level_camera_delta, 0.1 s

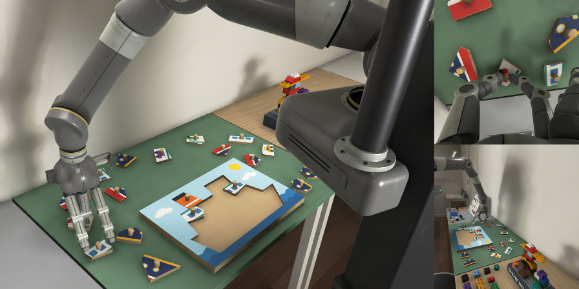R -282 748 840, 0 100 0, 57 0 -82, 10, tips 0 -19 176, 30 125 157, 0 14 179, -30 125 157. Base. Camera 782, 4 52 85, 100 -9 0

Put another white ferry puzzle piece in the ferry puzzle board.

R500500500500500500490t500503499i500498501m500494497r500498502 B500500500
